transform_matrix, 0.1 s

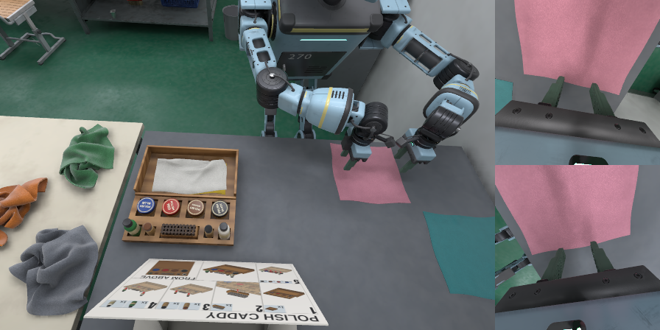R 553 52 66, 1 0 -100, 99 -11 1, 49. L 571 250 64, 1 0 -100, -100 10 -1, 49. Base. Camera 1008 -364 770, -54 8 -84, 8 100 4
right matrix: 0.112 0.994 0.006 0.553 0.994 -0.112 -0.002 0.052 -0.002 0.006 -1.000 0.066; gripper: 0.049
left matrix: -0.095 -0.995 0.008 0.571 -0.995 0.095 -0.004 0.250 0.003 -0.008 -1.000 0.064; gripper: 0.049
base: 0.000 0.000 0.000

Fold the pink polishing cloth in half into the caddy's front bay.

right matrix: 0.103 0.995 0.014 0.551 0.995 -0.103 0.000 0.054 0.001 0.013 -1.000 0.045
left matrix: -0.096 -0.995 0.007 0.573 -0.995 0.096 -0.001 0.252 0.000 -0.007 -1.000 0.045
